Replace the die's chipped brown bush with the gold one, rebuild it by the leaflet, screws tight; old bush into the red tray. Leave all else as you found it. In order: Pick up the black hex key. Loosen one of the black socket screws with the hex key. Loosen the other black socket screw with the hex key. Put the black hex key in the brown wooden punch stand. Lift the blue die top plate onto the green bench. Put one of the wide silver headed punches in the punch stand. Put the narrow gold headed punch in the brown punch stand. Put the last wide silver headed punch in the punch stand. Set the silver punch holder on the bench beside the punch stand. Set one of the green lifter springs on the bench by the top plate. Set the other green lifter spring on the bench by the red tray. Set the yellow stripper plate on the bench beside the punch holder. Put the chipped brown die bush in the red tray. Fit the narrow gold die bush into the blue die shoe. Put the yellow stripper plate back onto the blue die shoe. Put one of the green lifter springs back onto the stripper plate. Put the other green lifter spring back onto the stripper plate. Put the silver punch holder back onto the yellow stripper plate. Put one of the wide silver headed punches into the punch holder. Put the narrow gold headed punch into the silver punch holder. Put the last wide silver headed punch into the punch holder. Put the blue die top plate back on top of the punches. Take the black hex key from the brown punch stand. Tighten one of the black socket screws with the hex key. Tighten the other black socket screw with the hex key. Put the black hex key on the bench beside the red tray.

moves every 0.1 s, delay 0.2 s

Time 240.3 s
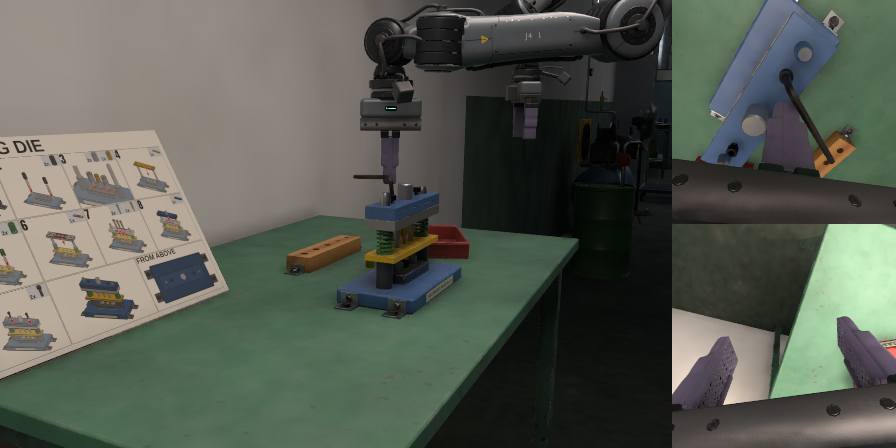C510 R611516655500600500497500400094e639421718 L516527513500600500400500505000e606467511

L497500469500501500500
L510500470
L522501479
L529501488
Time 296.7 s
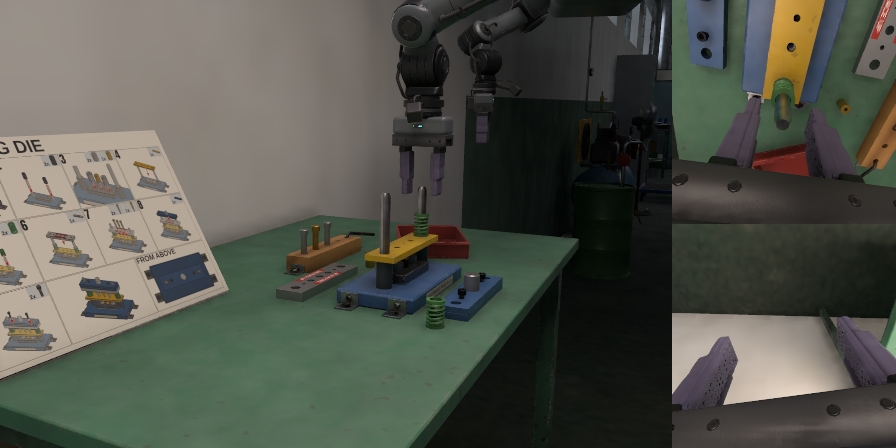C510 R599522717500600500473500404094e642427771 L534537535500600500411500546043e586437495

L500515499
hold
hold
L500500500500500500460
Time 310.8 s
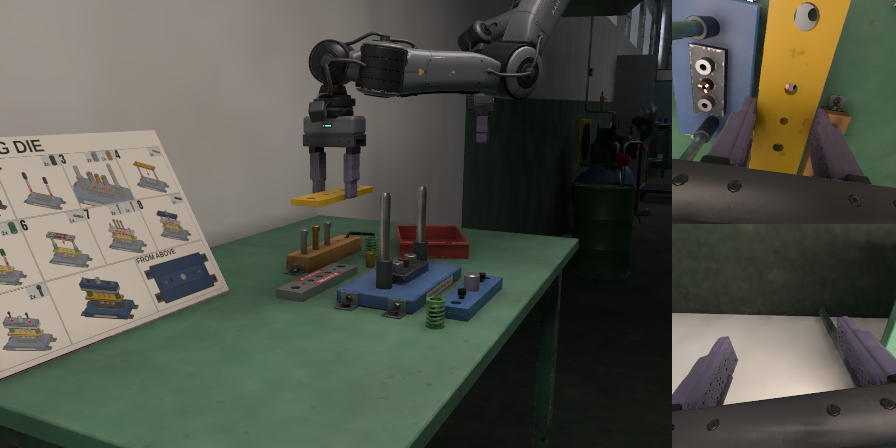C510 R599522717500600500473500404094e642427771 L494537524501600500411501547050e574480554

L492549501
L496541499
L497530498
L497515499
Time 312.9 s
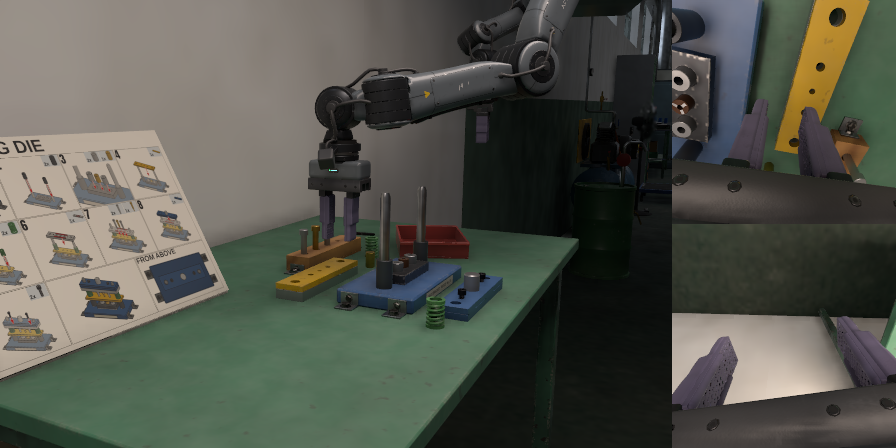C510 R599522717500600500473500404094e642427771 L500552523499600500409499541031e581482548

L544500490500496499500
L532506493500497499500
L518509496500498499500
L508506498
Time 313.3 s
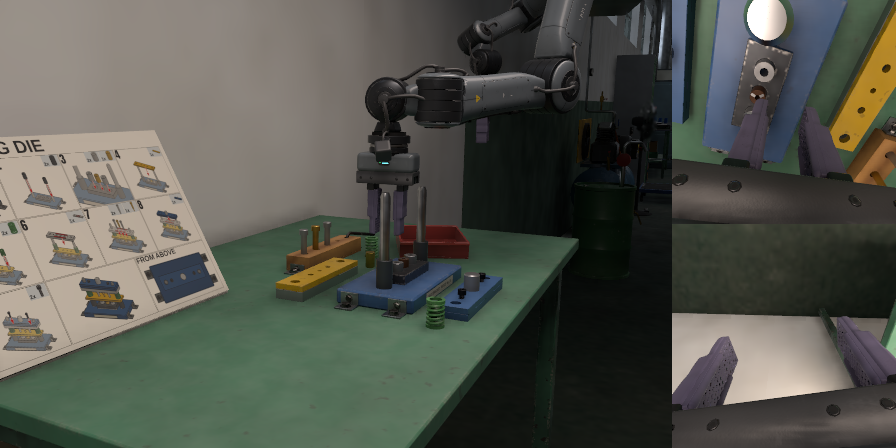C510 R599522717500600500473500404094e642427771 L520549519499600499406500535031e594488557

hold
L500501500
hold
L500502500
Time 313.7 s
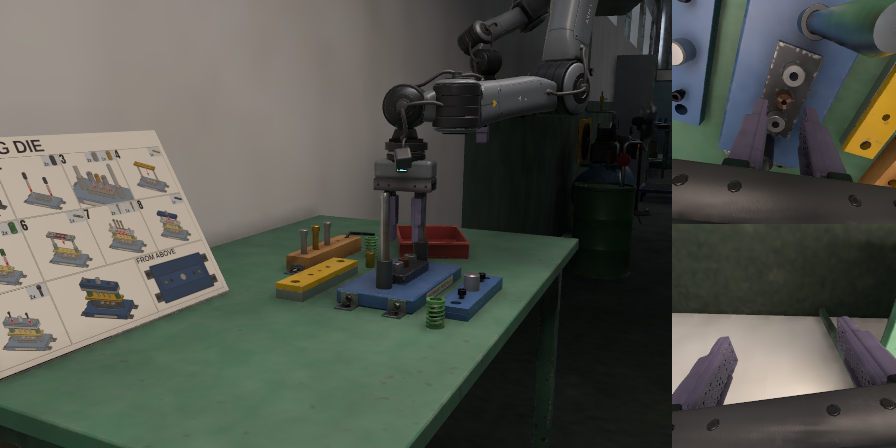C510 R599522717500600500473500404094e642427771 L525552517500600499406500533031e598489558

L500510500
L500520500
L500523499
L500520499
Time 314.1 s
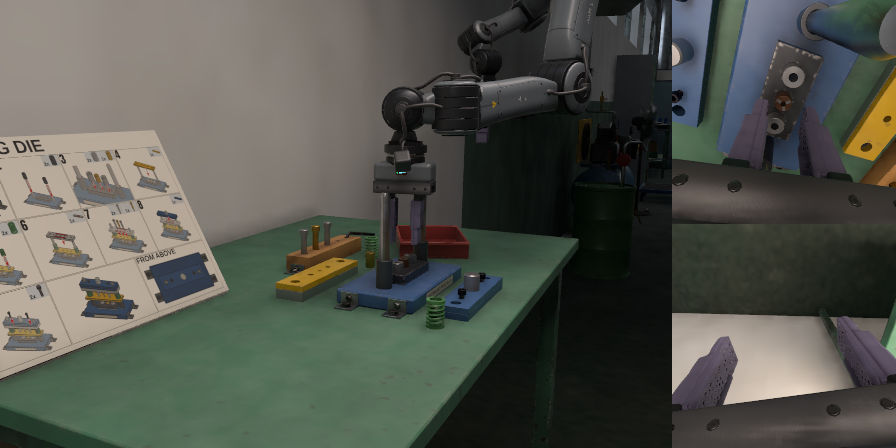C510 R599522717500600500473500404094e642427771 L524554518500600499406500533031e599489556

L500512500
L500505501
hold
hold
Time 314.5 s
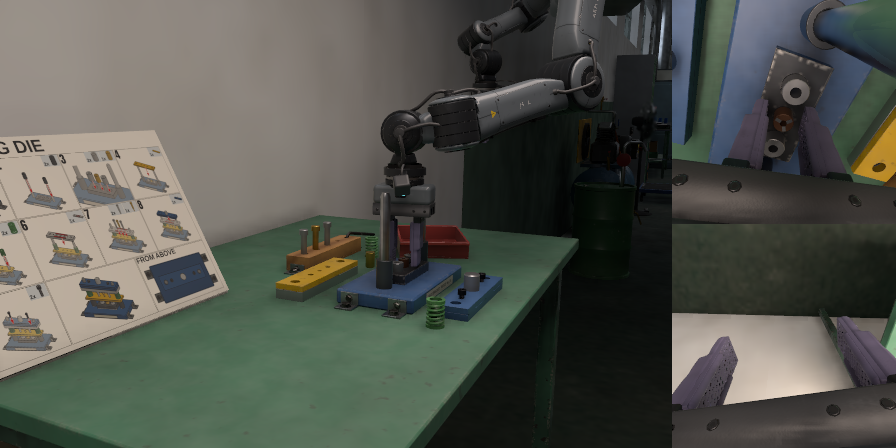C510 R599522717500600500473500404094e642427771 L525562517500600499406501533031e601488550

L500500499500500500469
hold
hold
hold
hold
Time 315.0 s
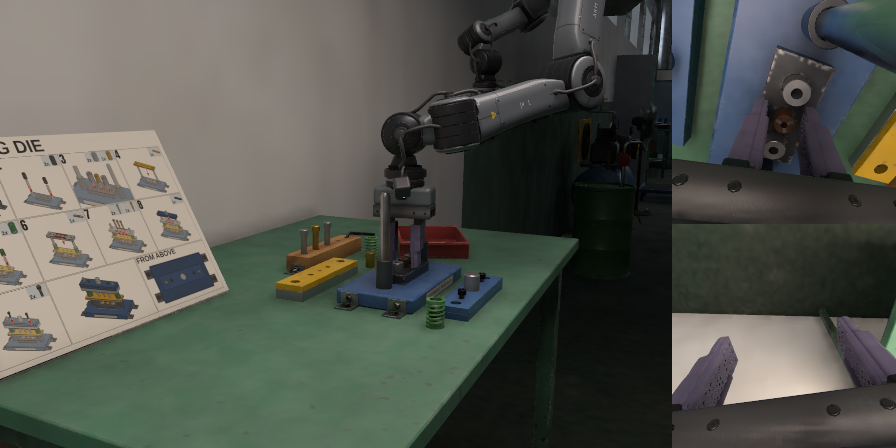C510 R599522717500600500473500404094e642427771 L525563517500600499406501533031e601488550

hold
hold
hold
L499484501
L498469503
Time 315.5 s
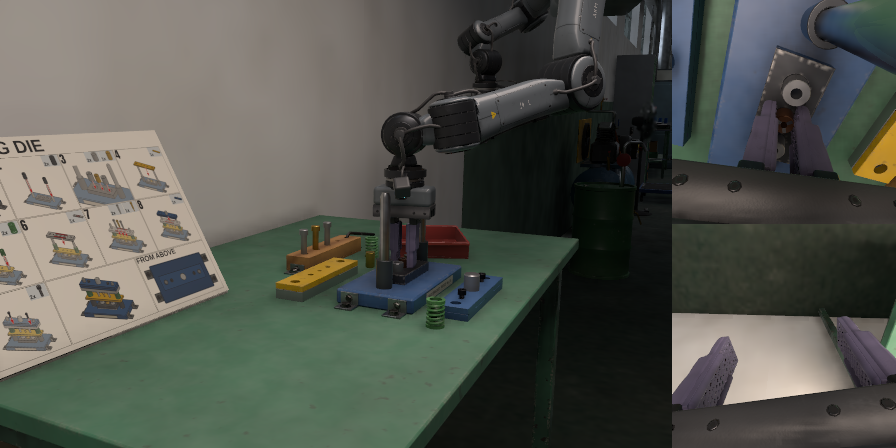C510 R599522717500600500473500404094e642427771 L525563517500600499406501533017e601488549

L494467514
L490473527
L489484541
L491495550
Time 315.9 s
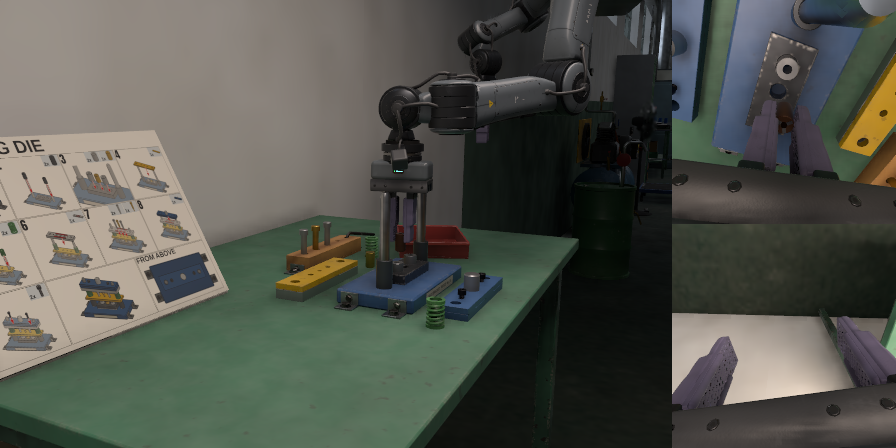C510 R599522717500600500473500404094e642427771 L523551521500600499406500533017e598489557

L497502554
L503504554
L509505553
L514506552
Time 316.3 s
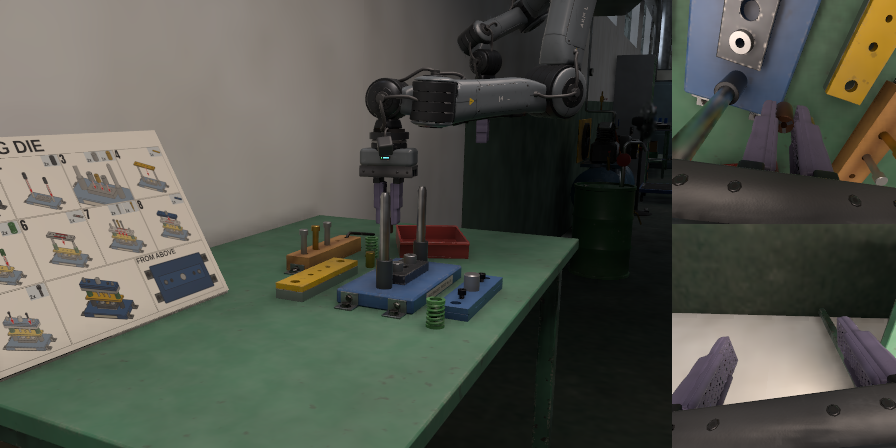C510 R599522717500600500473500404094e642427771 L520549543500600499406501533017e599490567

L519508550
L523510548
L525513546
L526516544
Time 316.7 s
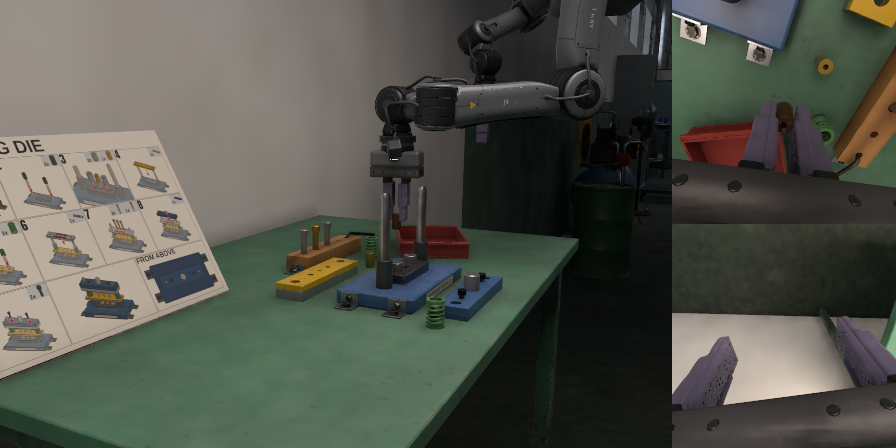C510 R599522717500600500473500404094e642427771 L527552566500600499406501533017e609491571

L525521538501500501500
L523525532
L517526521e505498480
L509523511e499499487
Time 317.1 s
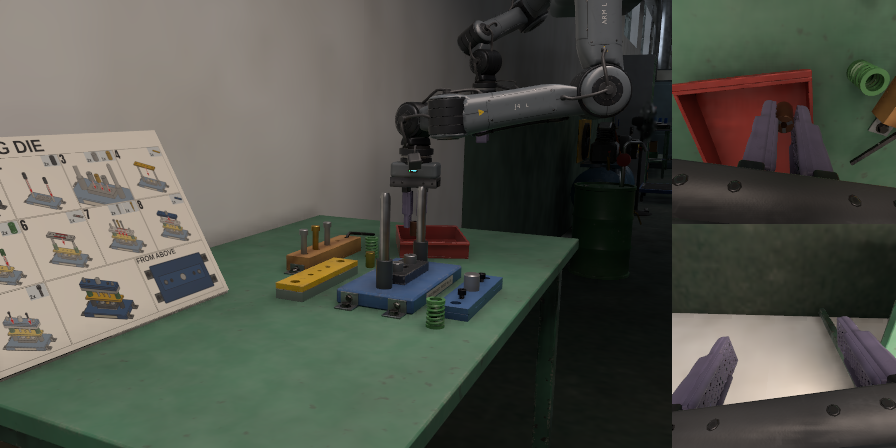C510 R599522717500600500473500404094e642427771 L538560584500600499406500533017e620490564

L503514504e496499492
L500506500500500500514
hold
hold
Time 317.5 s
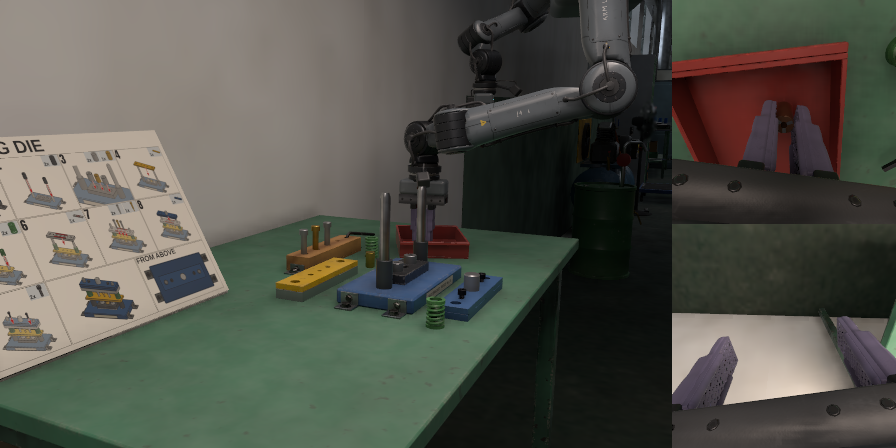C510 R599522717500600500473500404094e642427771 L542568589500600500406500533017e620490557

hold
hold
hold
hold
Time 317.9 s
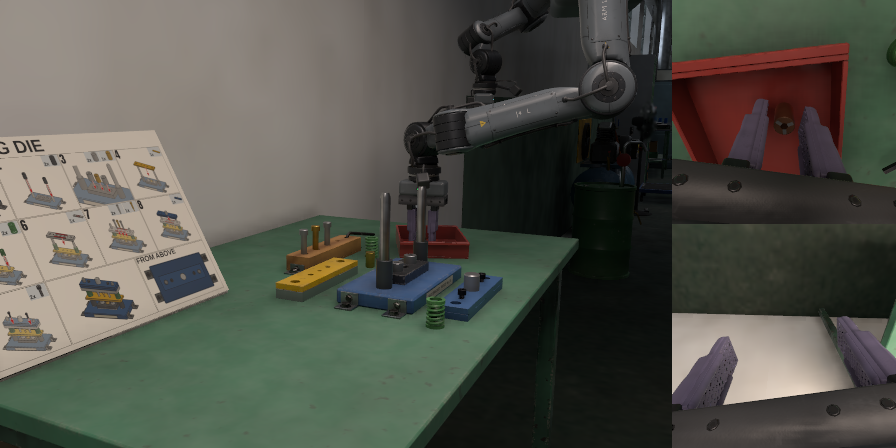C510 R599522717500600500473500404094e642427771 L542569589500600500406500533031e620490557

hold
L500486500
L498473498
L491470492
L484473483
L476478473
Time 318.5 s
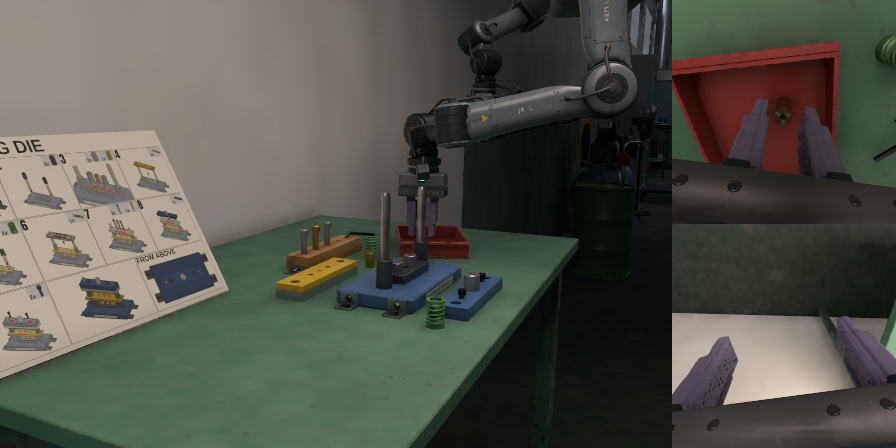C510 R599522717500600500473500404094e642427771 L541562588500600500406500533031e622490560

L470484467
L466490463
L464493462
L464497462
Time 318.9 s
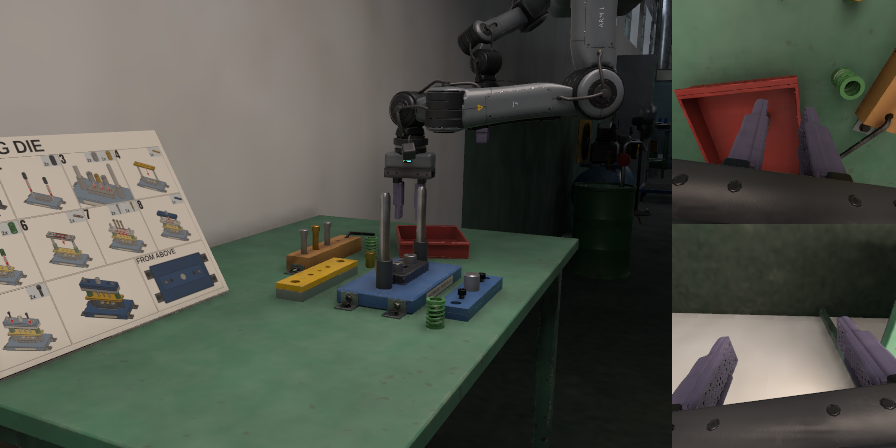C510 R599522717500600500473500404094e642427771 L531553577500600500406500533031e617491571

L467501465
L477508474
L487513486
L496510495
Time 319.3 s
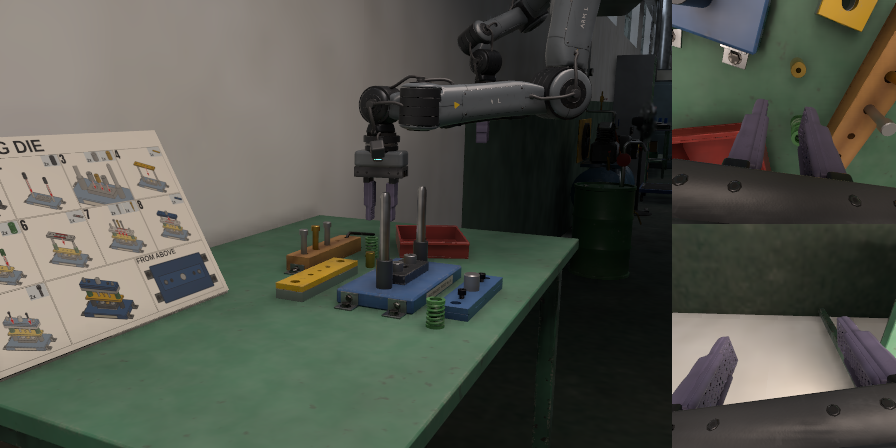C510 R599522717500600500473500404094e642427771 L516552561500600500406500533031e601490569

hold
hold
L500500500
L500503500
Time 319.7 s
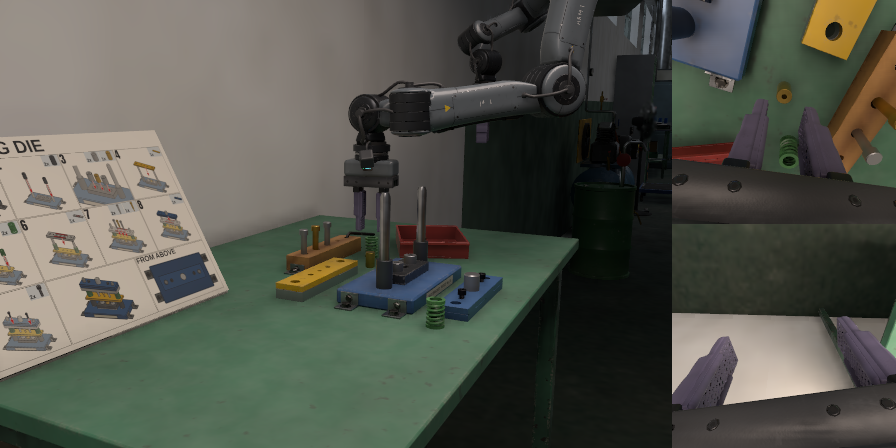C510 R599522717500600500473500404094e642427771 L513555557500600500406500533031e597490564

L499515500
L499527499
L500529498
L500525499
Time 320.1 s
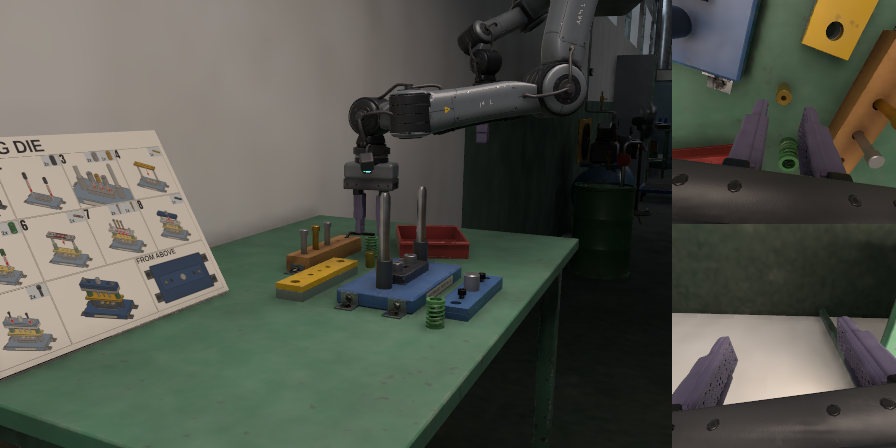C510 R599522717500600500473500404094e642427771 L513558558500600500406500533031e597489562

L500516500
L500506500
hold
hold
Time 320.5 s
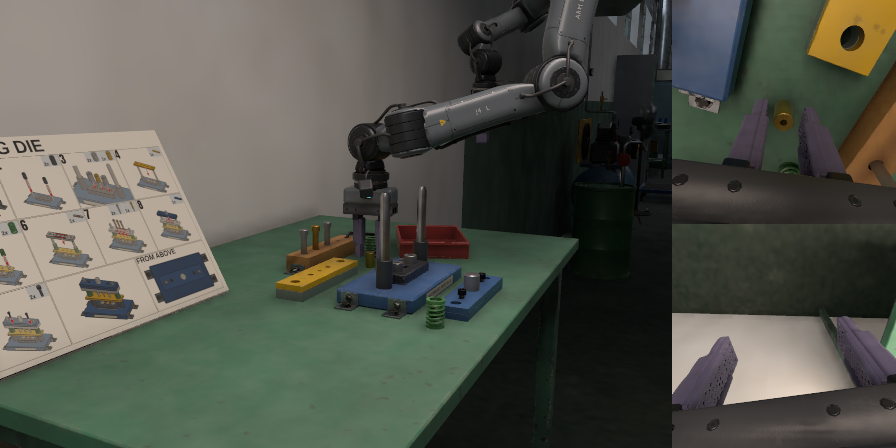C510 R599522717500600500473500404094e642427771 L513569557500600499406500533031e595488555

L500500500500500500469
hold
hold
hold
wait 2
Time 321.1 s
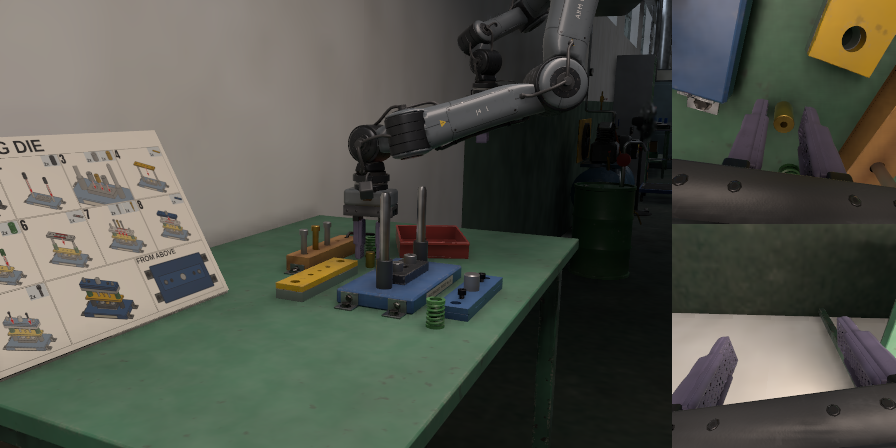C510 R599522717500600500473500404094e642427771 L513569557500600500406500533028e596488555

hold
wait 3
L500485498
L501470494
L504466485
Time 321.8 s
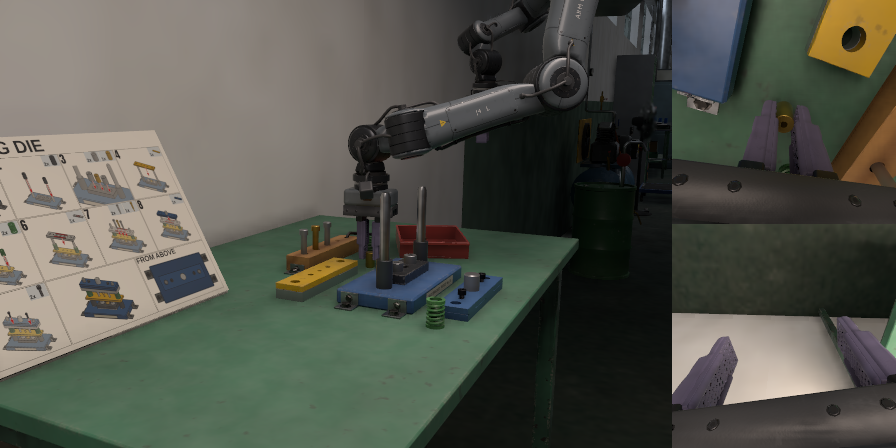C510 R599522717500600500473500404094e642427771 L513569557500600500406500533017e596488555

L508468475
L512473464
L514480456
L515487451
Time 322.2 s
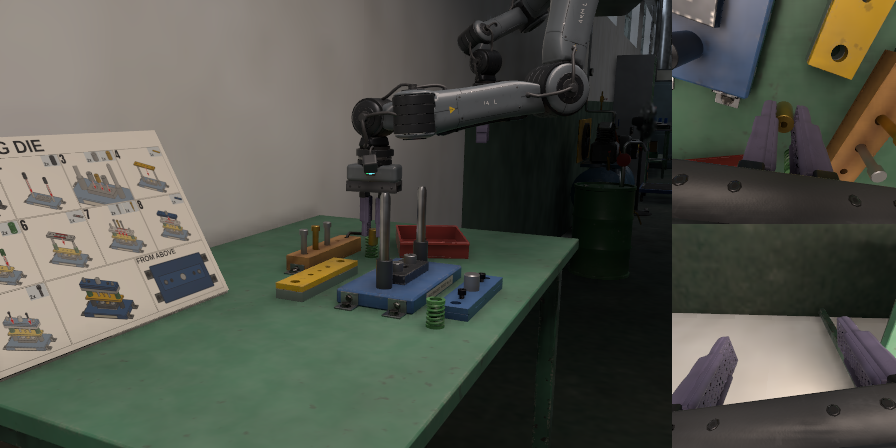C510 R599522717500600500473500404094e642427771 L514555551499600500406500533017e598490562

L515493449
L514500452
L512507458
L508517473e509498477
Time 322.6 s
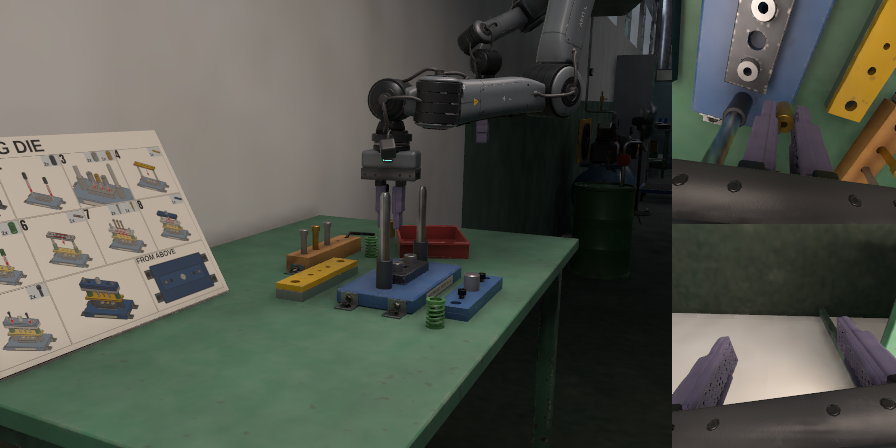C510 R599522717500600500473500404094e642427771 L521549530500600500406500533017e596489564

L504523487
L502517497
hold
hold
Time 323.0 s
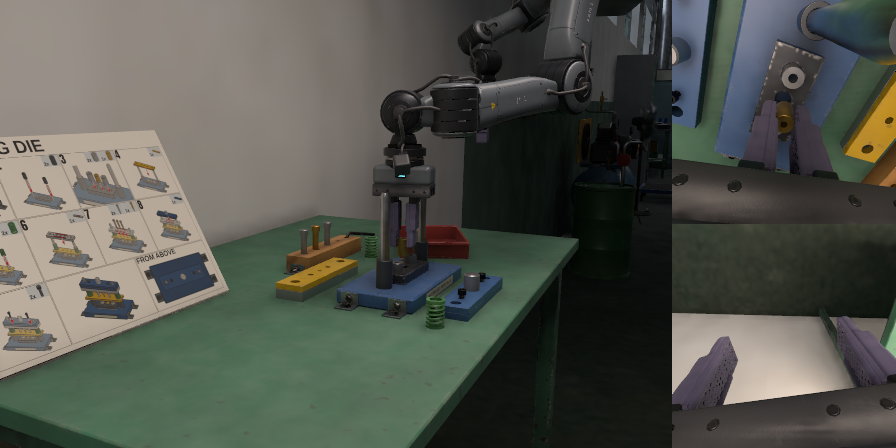C510 R599522717500600500473500404094e642427771 L525556518501600500406501533017e599488554

hold
L500506500
L499512500
L500513500
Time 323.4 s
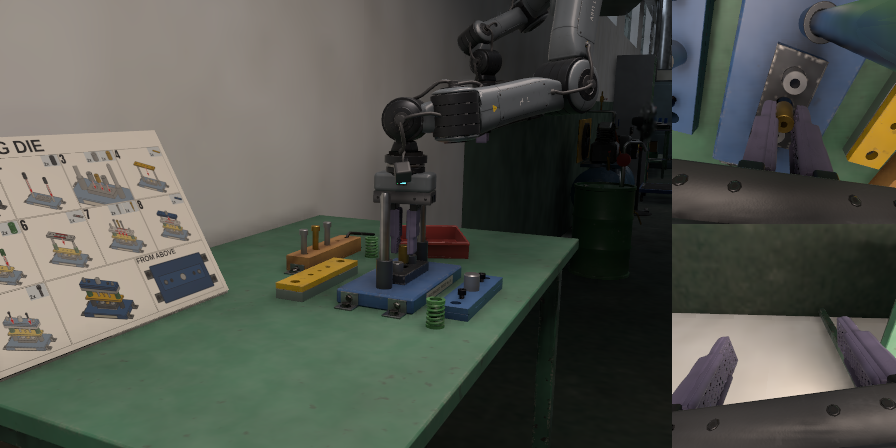C510 R599522717500600500473500404094e642427771 L525557517500600500406500533017e600488553

L500512500
L500507500
hold
hold
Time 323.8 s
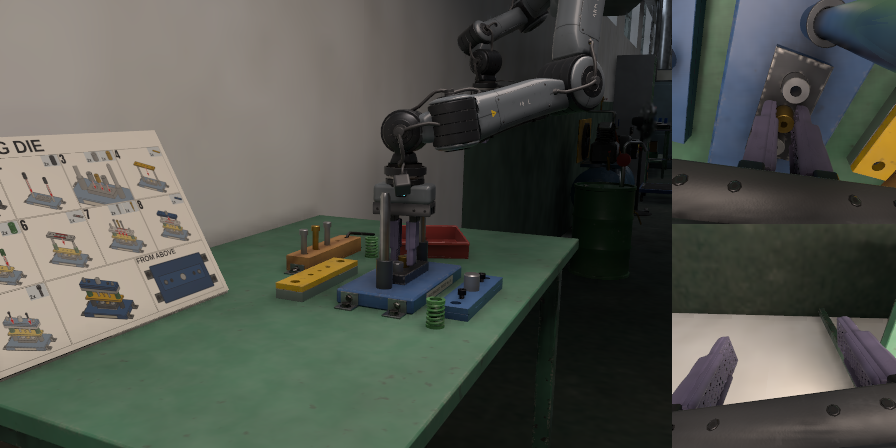C510 R599522717500600500473500404094e642427771 L525563517500600500406500533017e601488549

L500501500500500500514
hold
hold
hold
hold
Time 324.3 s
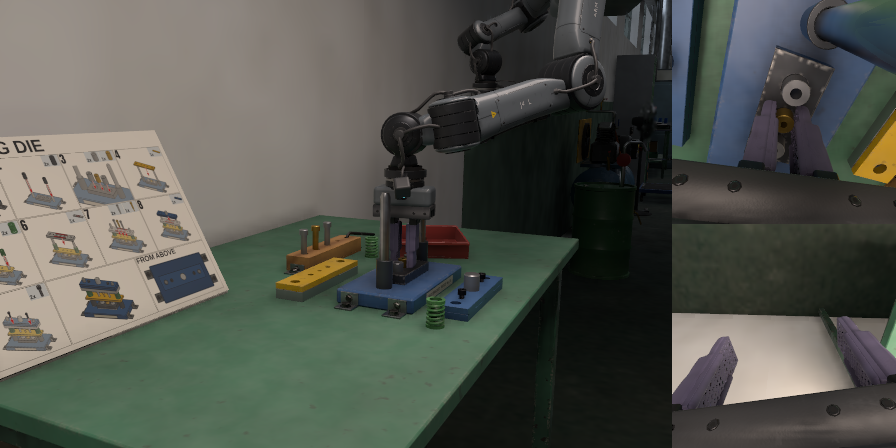C510 R599522717500600500473500404094e642427771 L525563517500600500406500533020e601488549

hold
L499484501
L495470501500501500535
L482468504500503500500
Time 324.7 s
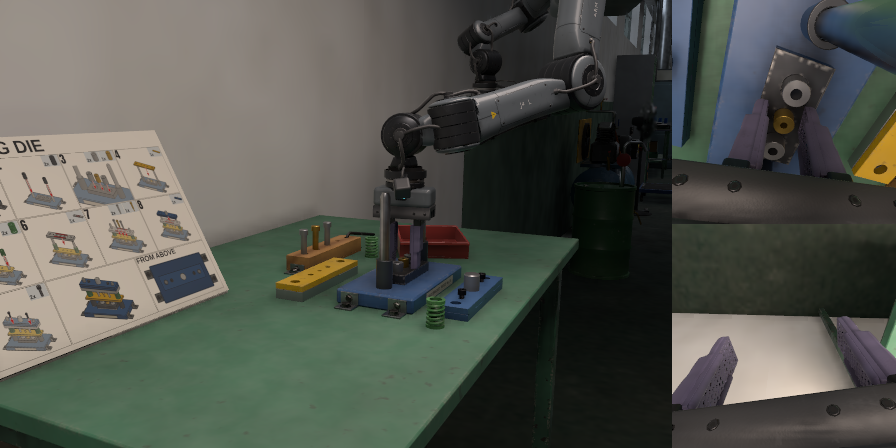C510 R599522717500600500473500404094e642427771 L525562517500600500406500533031e601488549

L468473507500505500500
L455483510500505500500
L449493511500505500500
L447500511500505500500
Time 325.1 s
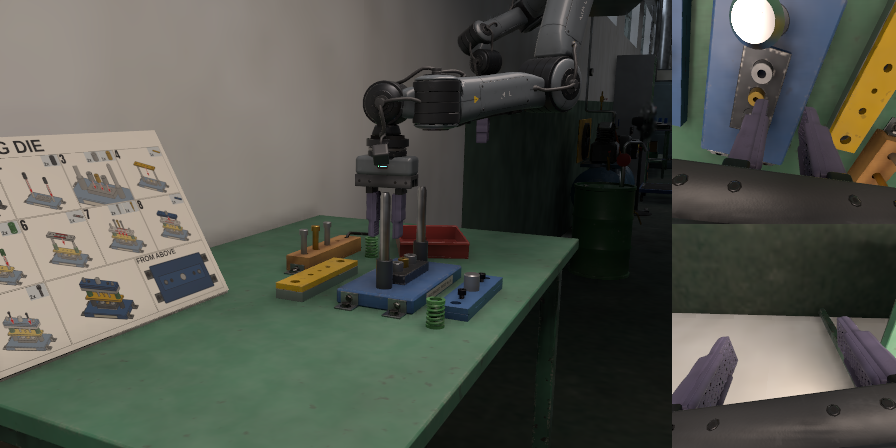C510 R599522717500600500473500404094e642427771 L514550520499600500407500538037e592487554

L449506511500505500500
L463513508500504500500
L479518504500503500500
L493514502
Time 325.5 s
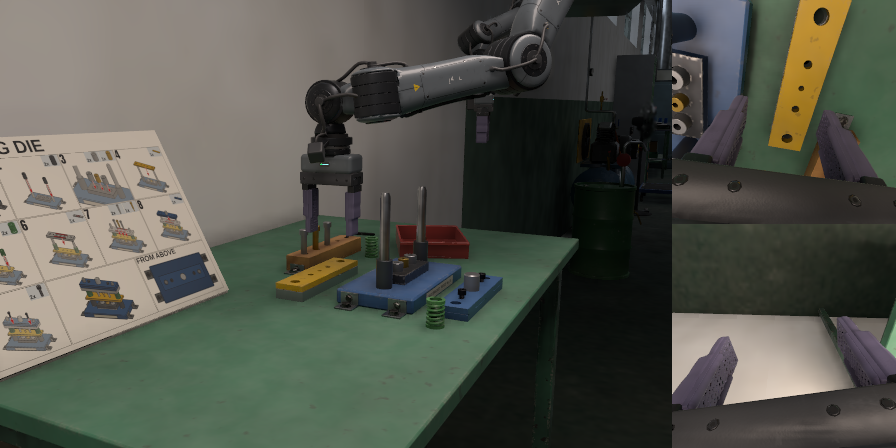C510 R599522717500600500473500404094e642427771 L492551524500600499410501545066e575479546

hold
hold
hold
L499515500
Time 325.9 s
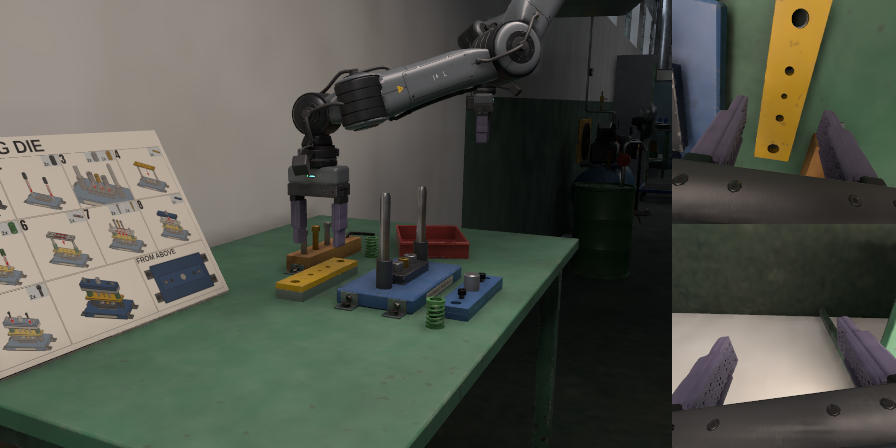C510 R599522717500600500473500404094e642427771 L489555525501600499411501546066e569474543

L499529500
L500531500
L500527500
L500516499500500501500
